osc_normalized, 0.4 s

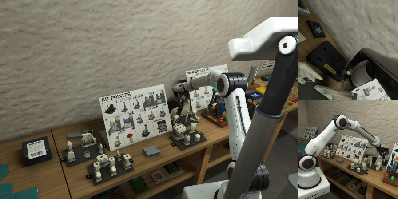R 856 -47 71, 22 -33 -92, 93 35 9, 2, tips 22 52 176, 22 85 178, 10 64 89, -14 61 80, -31 59 72. Base. Camera -382 518 853, 83 -22 -51, -22 -97 6

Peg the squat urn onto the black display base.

[-0.007, 0.003, -0.007, 0.000, -0.003, 0.103, 1.00, 0.000, 0.000, 0.000, 0.000, 0.000, 0.000, 0.000, 0.000, 0.000, 0.000, 0.000, 0.000, 0.000, 0.000, 0.000, 0.000, 0.000, 0.000]
